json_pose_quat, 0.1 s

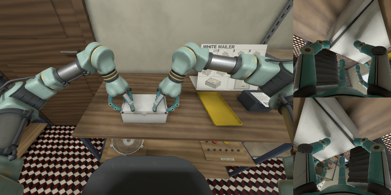R 463 -61 103, -5 29 -95, -95 -29 -4, 68, tips 0 -42 147, 36 21 147, -36 21 147. L 464 96 104, -5 -29 -96, 96 -29 4, 68, tips 0 42 147, 36 -21 147, -36 -21 147. Base. Head 1 42. Camera 110 1 472, 74 1 -67, 1 -100 0
{"right": {"position": [0.463, -0.061, 0.103], "rotation": [0.104, -0.797, 0.585, 0.111], "gripper": 0.068, "thumb": [0.000, -0.042, 0.147], "index": [0.036, 0.021, 0.147], "middle": [-0.036, 0.021, 0.147]}, "left": {"position": [0.464, 0.096, 0.104], "rotation": [0.103, 0.797, 0.585, -0.108], "gripper": 0.068, "thumb": [0.000, 0.042, 0.147], "index": [0.036, -0.021, 0.147], "middle": [-0.036, -0.021, 0.147]}, "base": [0.000, 0.000, 0.000], "head": [0.011, 0.726]}

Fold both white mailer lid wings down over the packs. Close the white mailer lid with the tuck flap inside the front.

{"right": {"position": [0.464, -0.055, 0.103], "rotation": [0.105, -0.797, 0.584, 0.110], "index": [0.037, 0.022, 0.147]}, "left": {"position": [0.466, 0.090, 0.103], "rotation": [0.104, 0.797, 0.585, -0.107], "gripper": 0.067, "thumb": [0.000, 0.041, 0.147]}}
